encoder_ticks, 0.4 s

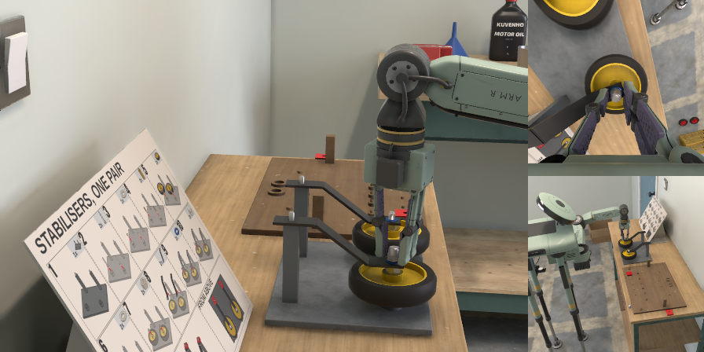R joints -89 109 78 97 69 99 106, 619 298 105, 0 0 -100, -89 46 0, 24. Torso joints 580. Base. Camera 785 1391 551, 2 -95 -30, -100 -2 0
1034,3292,2938,3154,2835,3170,3251,24,580,0,0,2048

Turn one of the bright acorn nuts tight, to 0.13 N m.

1025,3330,2967,3153,2799,3134,2698,24,579,0,0,2048
